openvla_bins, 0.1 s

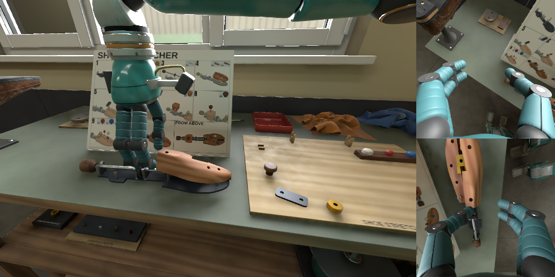R -100 22 287, 1 89 45, -10 45 -89, 42, tips 0 -30 145, 12 29 146, -12 29 147. L -395 -127 231, -23 43 87, 93 -17 33, 69, tips 0 44 145, 12 -43 147, -12 -43 147. Base. Head -7 28. Camera 254, 0 -89 -46

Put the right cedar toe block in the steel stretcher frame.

128 130 129 128 128 128 85 128 128 128 128 128 128 128 128 128 128 128 128 128 128 128 141 128 128 128 128 128 128 128 128 128 128 128 128 128 128
